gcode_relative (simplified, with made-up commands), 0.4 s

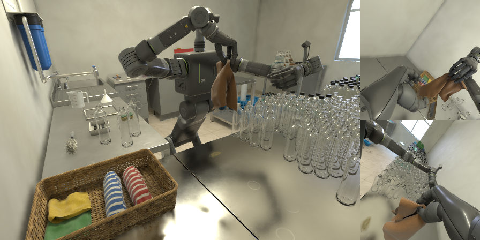R 365 -167 507, 7 13 -99, 29 95 14, 0, tips 14 49 121, 24 54 125, 3 56 126, -13 49 122, -27 51 109. L 481 -7 446, -69 -68 -24, -70 72 0, 47, tips 15 -18 124, 21 -79 125, 4 -82 125, -12 -81 122, -28 -83 109. Base. Camera 944 -806 604, -77 52 -38, 57 82 -4

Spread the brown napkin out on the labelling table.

T1 G91 G1 X6.1 Y-13.0 Z2.8 A-0.8 B1.1 C-12.9 S0.0
T2 G91 G1 X-1.1 Y-1.6 Z-4.8 A0.1 B0.0 C4.3 S47.4
T2 M100 (thumb) 0.1 2.5 0.1
T2 M100 (index) 0.1 1.3 0.0
T2 M100 (middle) 0.0 2.6 0.0
T2 M100 (ring) 0.0 2.1 0.0
T2 M100 (little) 0.0 2.2 0.0
